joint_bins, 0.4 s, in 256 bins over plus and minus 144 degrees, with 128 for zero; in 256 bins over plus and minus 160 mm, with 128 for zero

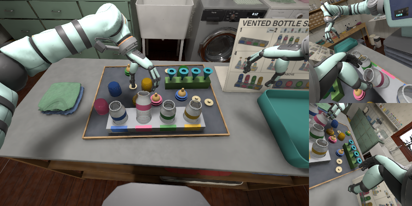R joints 69 97 -46 119 118 -67 27, 470 -283 215, 0 0 -100, 82 57 0, 56, tips 13 5 104, 17 74 105, 3 74 106. L joints 87 48 -64 83 161 -98 -11, 455 62 169, -39 2 -92, 17 98 -5, 56, tips 13 -5 104, 18 -73 105, 3 -73 105. Torso joints 219. Base. Head 3 45. Camera 154 4 492, 59 4 -81, 6 -100 -1

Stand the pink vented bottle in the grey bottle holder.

128 128 128 128 128 128 128 178 128 128 128 128 128 128 128 128 128 127 128 128 129 127 129 127 176 128 128 128 128 128 128 128 128 128 128 128 128 128 128 128
